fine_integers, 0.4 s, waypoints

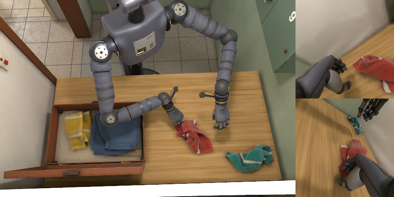R 459 -2 19, -3 -5 -100, 93 36 -4, 28, tips 16 25 125, 21 68 126, 4 68 125, -13 68 122, -27 71 109. L 625 137 151, 15 -8 -99, -88 45 -17, 34, tips 15 -22 124, 21 -72 125, 4 -71 125, -13 -72 122, -27 -74 109. Base. Camera 715 -332 1402, -31 17 -94, 53 85 -2
45920,-151,1889,17758,25801,-907,2800,1560,2521,12489,2100,6794,12565,438,6848,12521,-1255,6842,12160,-2740,7062,10947,62487,13744,15147,-15909,26044,-2235,3437,1477,-2203,12412,2085,-7167,12540,372,-7112,12533,-1258,-7174,12196,-2743,-7352,10887,0,0,0

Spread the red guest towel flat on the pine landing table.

45825,-149,1575,17751,25859,-949,2768,1560,2483,12484,2107,6799,12601,453,6927,12542,-1331,6860,12091,-2735,7080,10947,66997,9934,11290,-16771,25879,-1376,3452,1488,-2180,12414,2082,-7173,12538,377,-7088,12528,-1256,-7179,12192,-2740,-7353,10887,-2,0,3
